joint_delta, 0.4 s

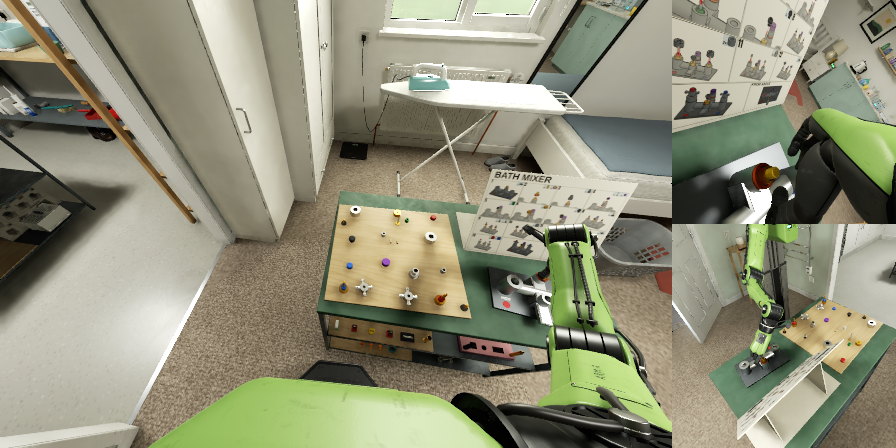R joints 25 42 59 -77 48, 467 -621 99, -24 -9 -97, 35 -94 0, 26, tips 16 18 106, 16 76 108, 6 43 75, -10 41 66. Torso joints 786. Base. Camera 124 6 734, 60 5 -80, 9 -100 0

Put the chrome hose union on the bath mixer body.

R515512528439514499t500500500i500499500m500500499r500500500 B500500500
